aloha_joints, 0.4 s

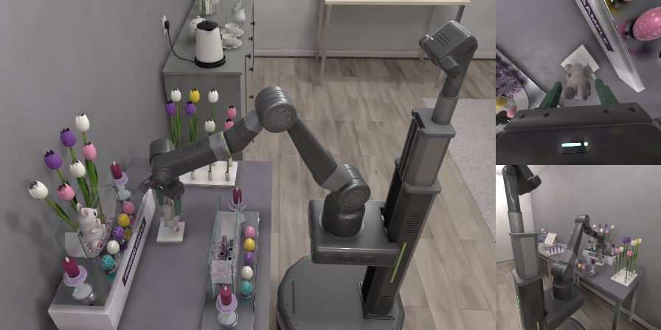R joints -14 44 63 0 71 -44, 660 86 137, 3 0 -100, 85 -53 3, 66. Torso joints 350. Base. Camera 329 1035 1123, 5 -77 -64, -100 -6 -1
[-0.251, 0.769, 1.098, -0.004, 1.240, -0.761, 0.60, 0.350, 0.000, 0.000, 0.000]

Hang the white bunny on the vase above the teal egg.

[-0.250, 0.773, 1.098, -0.004, 1.237, -0.761, 0.52, 0.350, 0.000, 0.000, 0.000]
